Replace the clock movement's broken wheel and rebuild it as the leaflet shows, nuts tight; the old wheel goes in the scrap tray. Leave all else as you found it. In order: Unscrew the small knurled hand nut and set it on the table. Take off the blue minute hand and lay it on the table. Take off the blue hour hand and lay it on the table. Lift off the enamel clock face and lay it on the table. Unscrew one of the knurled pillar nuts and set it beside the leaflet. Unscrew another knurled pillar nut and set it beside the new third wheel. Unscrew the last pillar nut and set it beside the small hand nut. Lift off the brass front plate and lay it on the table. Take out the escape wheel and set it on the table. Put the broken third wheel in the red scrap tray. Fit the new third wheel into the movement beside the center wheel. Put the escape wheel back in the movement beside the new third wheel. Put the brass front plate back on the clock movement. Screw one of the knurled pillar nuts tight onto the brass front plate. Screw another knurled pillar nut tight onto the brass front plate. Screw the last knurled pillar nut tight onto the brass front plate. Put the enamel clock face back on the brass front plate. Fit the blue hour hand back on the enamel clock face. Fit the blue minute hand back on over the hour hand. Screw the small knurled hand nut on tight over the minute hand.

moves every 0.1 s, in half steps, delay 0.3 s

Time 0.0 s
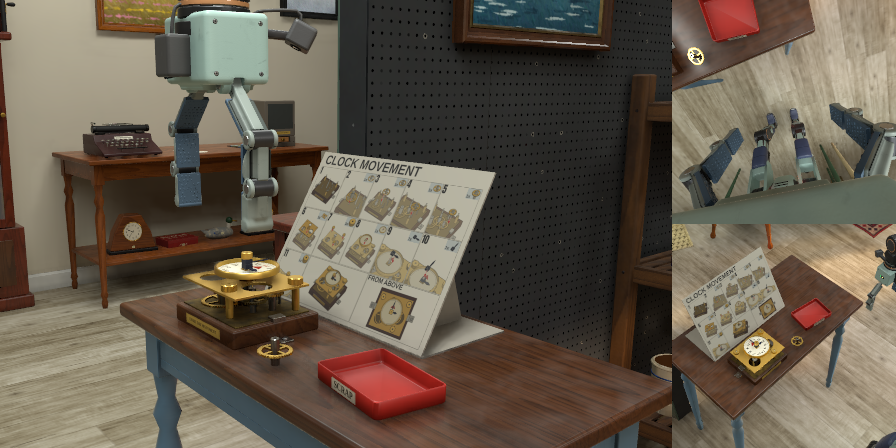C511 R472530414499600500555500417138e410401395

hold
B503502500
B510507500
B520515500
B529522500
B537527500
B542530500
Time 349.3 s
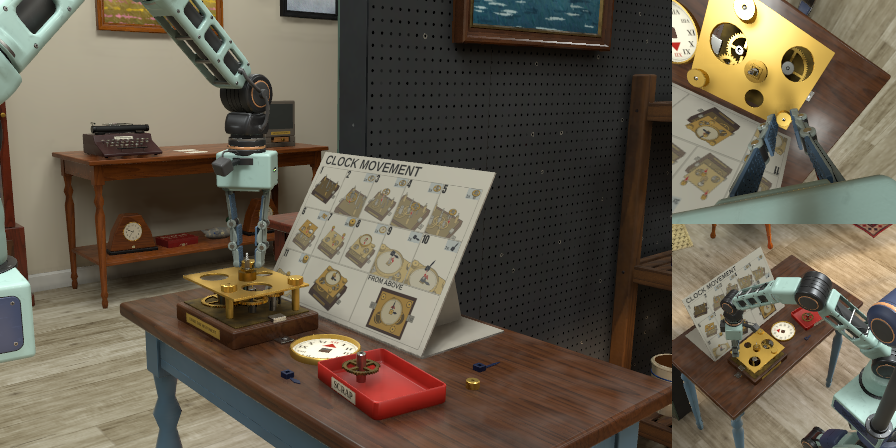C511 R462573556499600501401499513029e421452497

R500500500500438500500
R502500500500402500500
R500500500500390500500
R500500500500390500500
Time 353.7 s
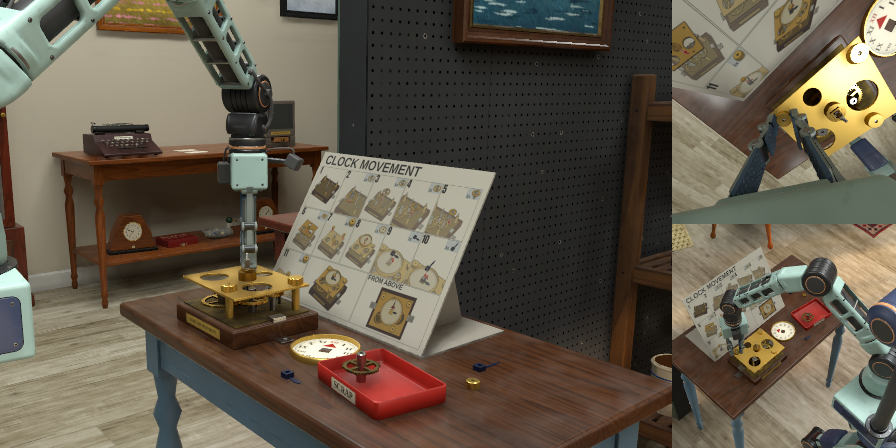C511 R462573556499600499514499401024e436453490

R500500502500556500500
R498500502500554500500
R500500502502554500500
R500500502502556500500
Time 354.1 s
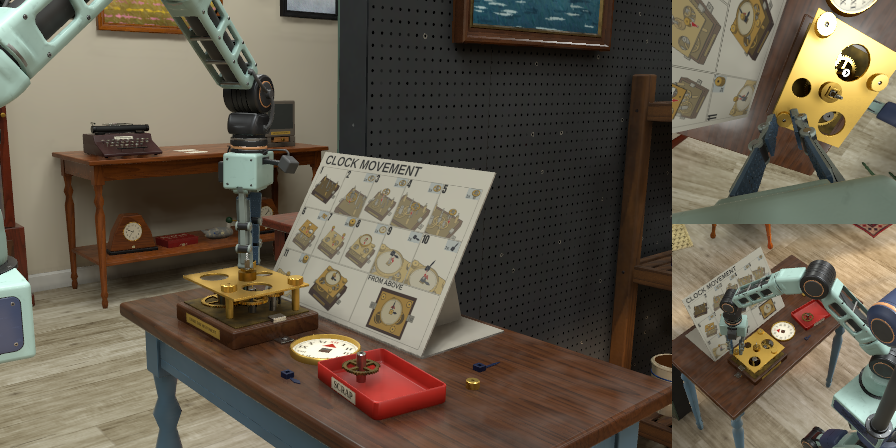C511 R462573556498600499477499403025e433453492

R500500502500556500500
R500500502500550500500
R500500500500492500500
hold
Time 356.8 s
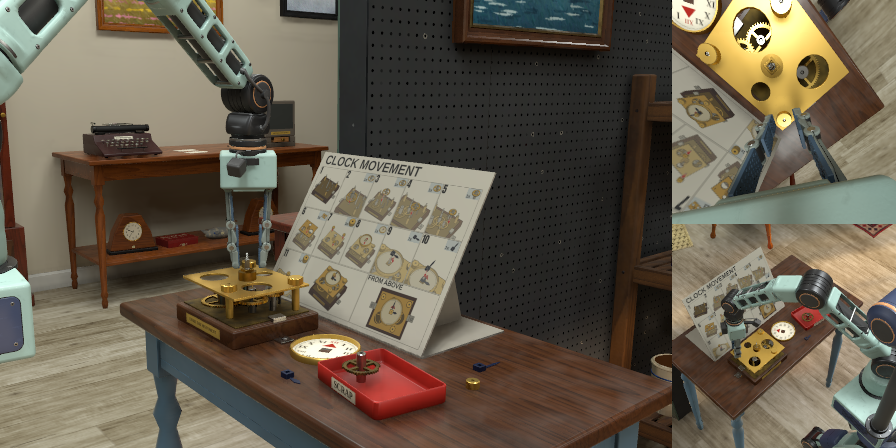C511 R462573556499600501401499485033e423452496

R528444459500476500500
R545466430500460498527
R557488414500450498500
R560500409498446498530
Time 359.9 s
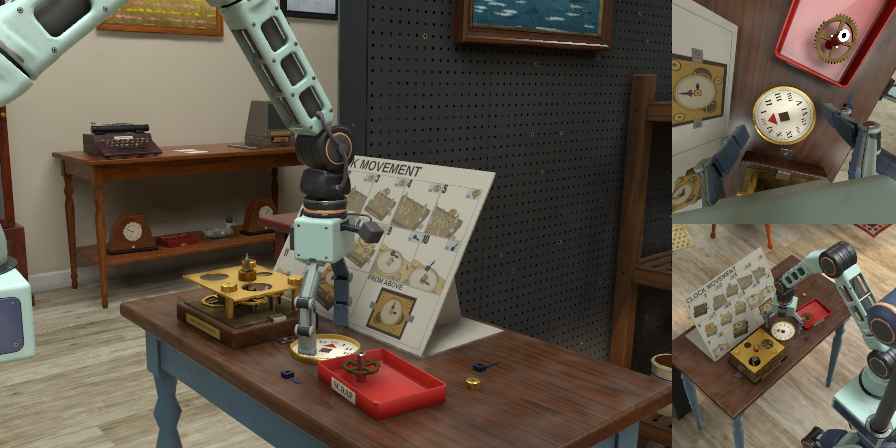C511 R496591504500600500463500407122e451452472

R500506500
hold
hold
R500500500500500500480
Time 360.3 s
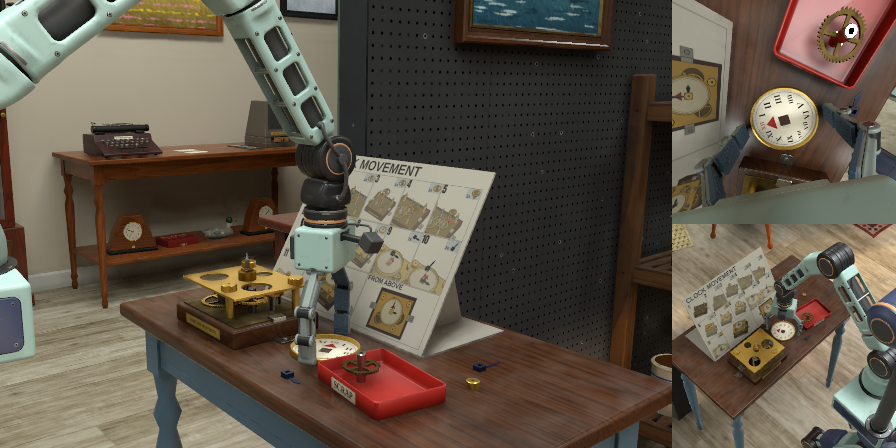C511 R496595504500600500462500407122e453454474

hold
hold
hold
hold
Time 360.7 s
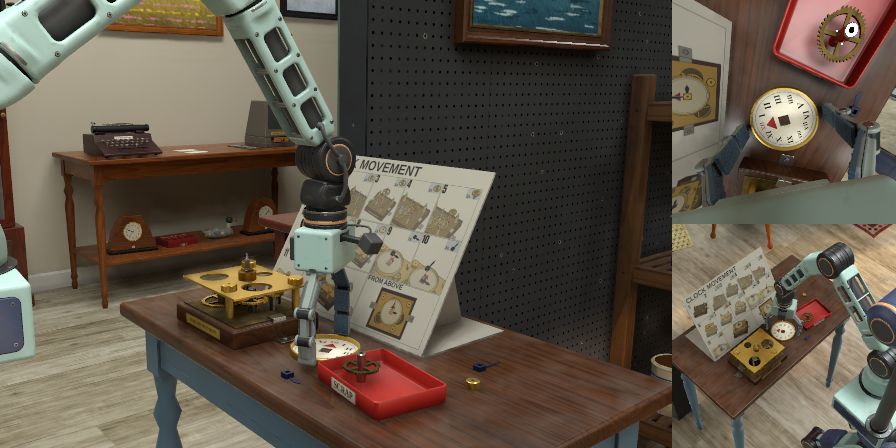C511 R496595504500600500462500407122e453455474

hold
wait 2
R500490500
R500478500
R500456500
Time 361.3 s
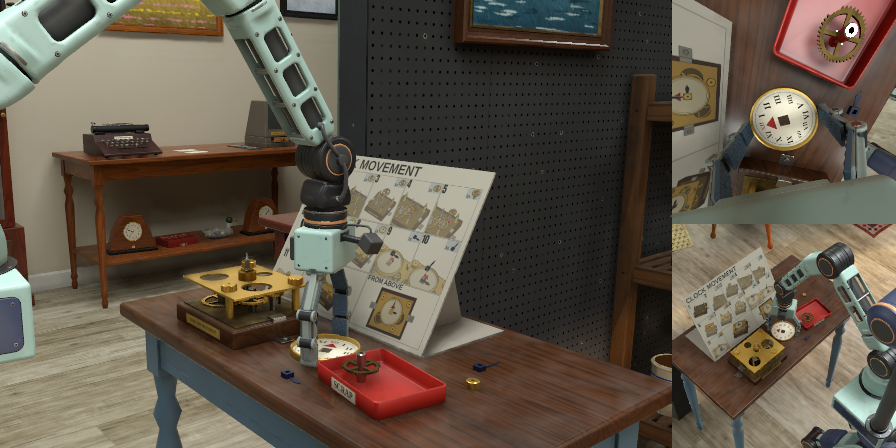C511 R496595504500600500462500407108e453455474

R498438500
R491426508500502500500
R481420517500508500500
R465428534500516500500
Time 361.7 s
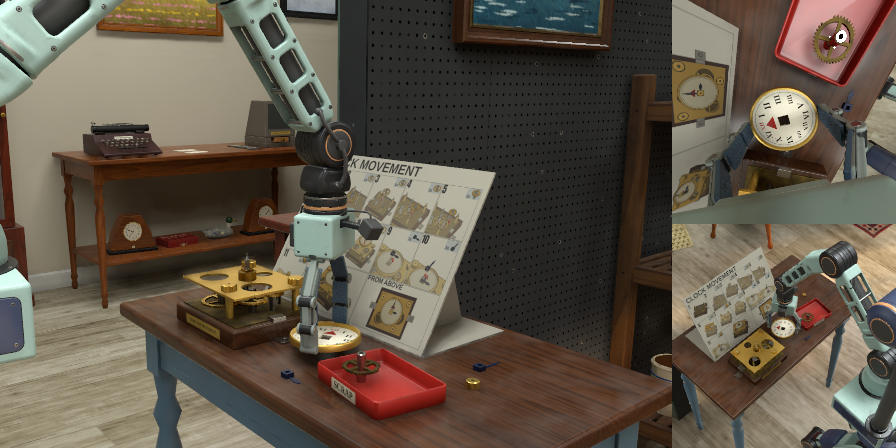C511 R496588504500600500462500407108e451451472

R450438551500524500500
R437448561498528500500
R433452564498530502500
R435454563500530502500
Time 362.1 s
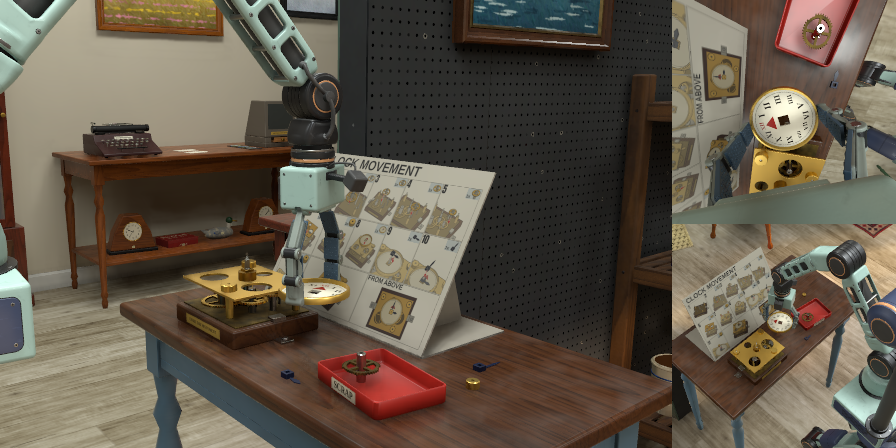C511 R492573508501600501456501410108e441442470

R436454565502530502500
R435460563500530500500
R439470559500528500500
R455500544500520500500
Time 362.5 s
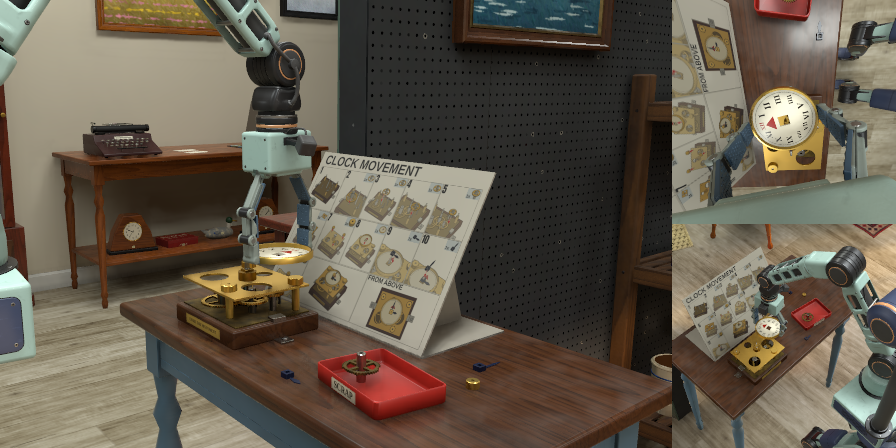C511 R476561524500600500435500424108e429438473

R474526525500512502500
R490532512
R497520505
R500510500
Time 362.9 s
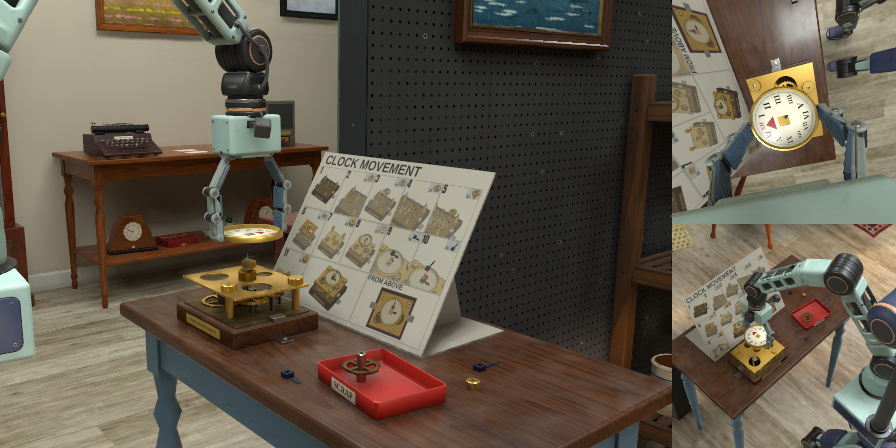C511 R465557534501600499423500437108e421436477

hold
hold
hold
hold
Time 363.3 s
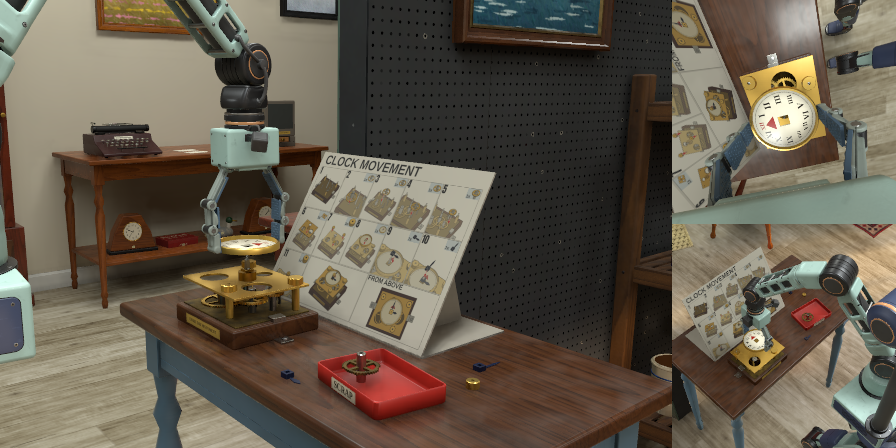C511 R464562536500600500421500439108e422438480

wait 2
R498500500
R498504500500502500500
R498508500
R500510500
R500510500e508502501
R500510500e508502501
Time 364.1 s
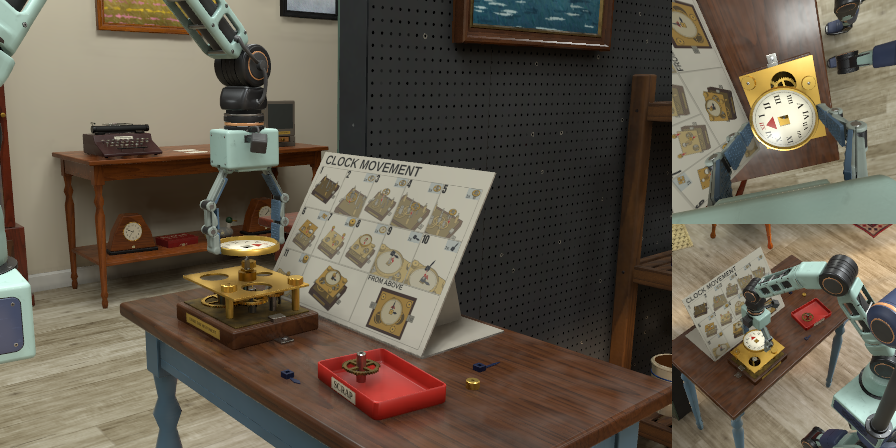C511 R464563536500600500421500439108e422439480

R500510500e504504501
R500510500e503504504
R500510500e503504504
R500510500
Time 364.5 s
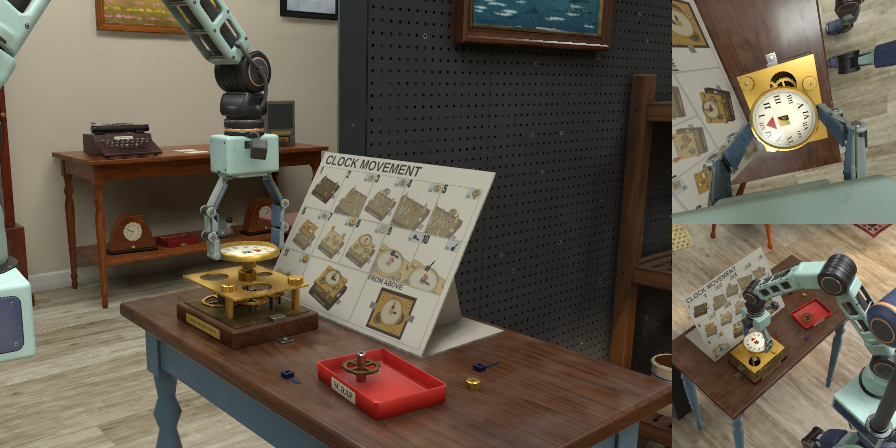C511 R464565536500600500421500439108e423439481

R500510500
R500510500
R500510500
R500510500
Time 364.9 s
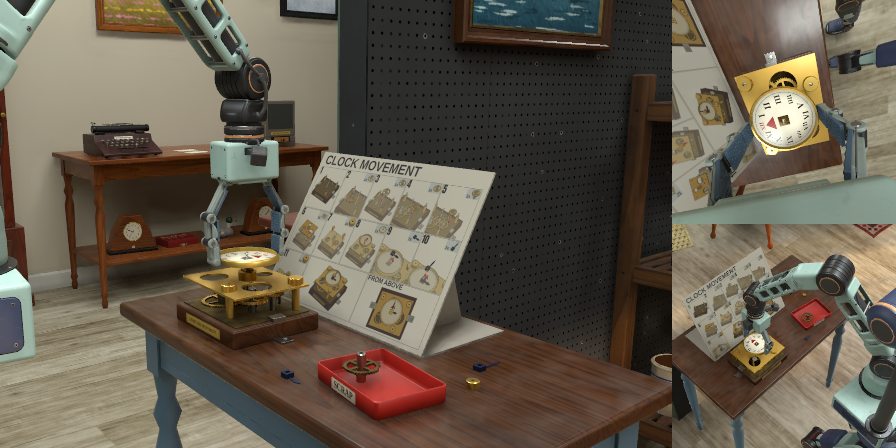C511 R464567536500600500421500439108e424440482

R500510500
R500510500
R500510500
R500510500
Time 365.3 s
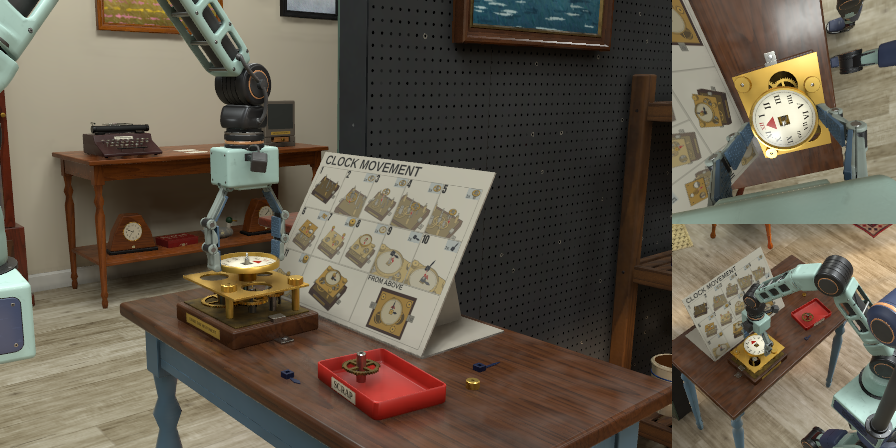C511 R464570536500600500421500439108e424441483

R500508500
hold
hold
R500500500
